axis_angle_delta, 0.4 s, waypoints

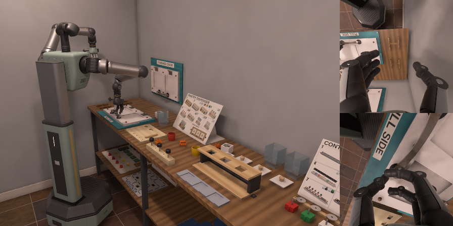R 321 -241 896, 0 1 -100, 100 5 0, 33, tips 0 -26 145, 23 -13 126, 0 25 146, -23 -13 126. L 578 191 1272, -1 0 -100, 63 77 -1, 76, tips 0 48 145, 23 -46 147, 0 -46 146, -23 -46 147. Base. Camera -1442 -1523 1619, 86 39 -32, 41 -91 0

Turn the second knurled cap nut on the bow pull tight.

right position: -0.1 0.0 3.6; rotation: 0.02 -0.01 1.00 4.5; gripper: 3.3; thumb: 0.0 0.0 0.0; index: 0.0 0.0 0.0; middle: 0.0 0.0 0.0; ring: 0.0 0.0 0.0
left position: 0.0 0.0 0.0; gripper: 7.6; thumb: 0.0 0.0 0.0; index: 0.0 0.0 0.0; middle: 0.0 0.0 0.0; ring: 0.0 0.0 0.0
base: 0.0 0.0 0.0
